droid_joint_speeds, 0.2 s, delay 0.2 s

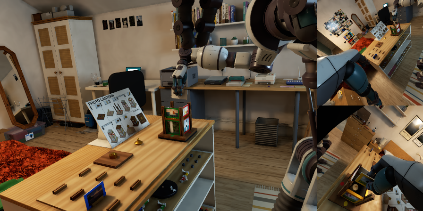R joints -13 63 35 89 107 -90 -82, 424 -665 261, 10 7 -99, 36 93 10, 0, tips 21 49 153, 34 65 154, 8 66 154. L joints 90 127 -56 135 133 -72 -33, 247 454 572, 0 0 -100, -71 70 0, 119, tips 22 14 152, 30 -130 154, 6 -130 154. Torso joints 558. Base. Camera 294 758 568, 17 -95 -25, -98 -16 -8

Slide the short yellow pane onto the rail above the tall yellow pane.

[0.01, 0.00, -0.01, -0.01, 0.00, 0.00, -0.01, 1.00, 0.000, 0.000, 0.000, 0.000, 0.000, 0.000, 0.000, 0.000, 0.000, 0.00, 0.00, 0.00, 0.00, 0.00, 0.00, 0.00, 0.00, 0.000, 0.000, 0.000, 0.000, 0.000, 0.000, 0.000, 0.000, 0.000, 0.000, 0.000, 0.000, 0.00]
